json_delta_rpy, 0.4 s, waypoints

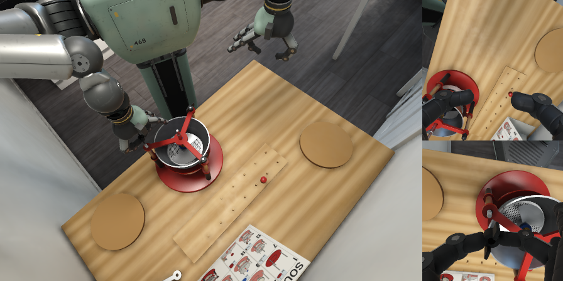R 387 -151 246, -4 3 -100, -58 81 4, 11, tips 0 -16 128, 23 78 145, 0 12 130, -23 80 145. L 344 259 353, 0 0 -100, 71 70 0, 40, tips 0 29 129, 23 -102 129, 0 -28 130, -23 -102 129. Base. Camera 766 -39 873, -42 10 -90, 37 93 -7

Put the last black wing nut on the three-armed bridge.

{"right": {"position": {"x": -3.8, "y": -4.5, "z": -19.1}, "rotation": {"roll": -0.2, "pitch": 0.3, "yaw": 0.0}, "grip": 0.00, "thumb": {"thumb_x": 0.0, "thumb_y": 6.5, "thumb_z": -3.0}, "index": {"index_x": 0.0, "index_y": -0.1, "index_z": 0.1}, "middle": {"middle_x": 0.0, "middle_y": -11.4, "middle_z": -6.2}, "ring": {"ring_x": 0.0, "ring_y": -0.1, "ring_z": 0.1}}, "left": {"position": {"x": 0.6, "y": 1.0, "z": -0.4}, "rotation": {"roll": 0.1, "pitch": 0.0, "yaw": 0.0}, "thumb": {"thumb_x": 0.0, "thumb_y": 0.0, "thumb_z": -0.8}, "index": {"index_x": 0.0, "index_y": 0.4, "index_z": 0.7}, "middle": {"middle_x": 0.0, "middle_y": -0.5, "middle_z": 0.3}, "ring": {"ring_x": 0.0, "ring_y": -0.2, "ring_z": 0.4}}}
